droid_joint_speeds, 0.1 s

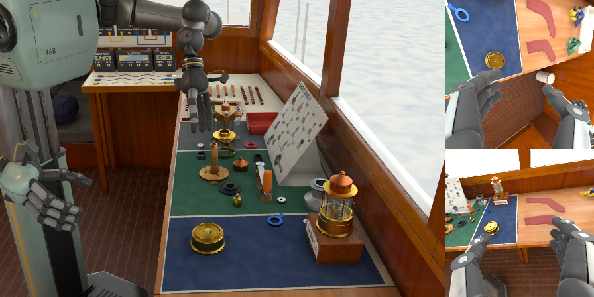R joints 129 122 -141 129 -31 3 153, 472 -345 330, 75 49 -45, 52 -85 -5, 105, tips 0 -61 146, 23 62 147, 0 62 147, -23 62 147. L joints 74 40 -66 118 -76 -18 -90, 536 43 360, 35 -43 -83, 25 -81 53, 72, tips 0 50 145, 23 -40 147, 0 -40 147, -23 -40 147. Torso joints 912. Base. Camera 1066 -860 810, -40 80 -45, 89 45 0

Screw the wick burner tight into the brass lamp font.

[-1.06, -1.08, -0.22, -0.05, 1.68, -0.10, 0.16, 0.13, 0.000, 0.000, 0.000, 0.000, 0.000, 0.000, 0.000, 0.000, 0.000, 0.000, 0.000, 0.000, 0.45, -0.26, -0.70, -0.46, -0.07, 0.31, 0.67, 0.51, 0.000, 0.000, 0.000, 0.000, -0.013, -0.005, 0.000, -0.013, -0.005, 0.000, 0.000, 0.000, -0.001, 0.000, 0.000, 0.00]
